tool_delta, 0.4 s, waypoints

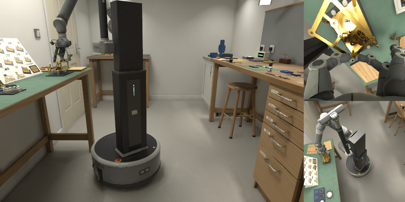R -674 155 1558, 0 100 0, -82 0 58, 18, tips 0 -22 158, 30 108 170, 0 19 160, -30 107 170. Base. Camera 1130, 0 30 96, 100 0 0

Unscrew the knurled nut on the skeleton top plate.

R472495500500500500501t500501500i500514490m500500500r500516488 B500500500
